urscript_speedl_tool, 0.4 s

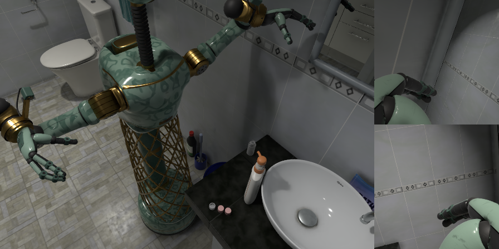R -287 484 334, 85 52 1, 10 -14 -99, 81, tips 19 -8 104, 18 91 103, 3 91 105. L 306 387 675, 62 39 -68, -77 11 -63, 81, tips 13 10 103, 18 -89 104, 3 -89 105. Camera 993, -2 75 66, 100 3 0

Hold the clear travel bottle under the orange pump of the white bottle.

speedl(in_tool([0.002, 0.001, 0.000, 0.00, 0.00, 0.00]), a=5) # right
rq_move(175) # right
set_thumb([0.032, 0.193, -0.099]) # right
set_index([0.008, 0.049, -0.039]) # right
set_middle([0.000, 0.077, -0.042]) # right
speedl(in_tool([0.000, -0.001, 0.000, 0.00, 0.00, 0.00]), a=5) # left
rq_move(0) # left
set_thumb([0.000, 0.000, 0.000]) # left
set_index([0.000, 0.000, 0.000]) # left
set_middle([0.000, 0.000, 0.000]) # left
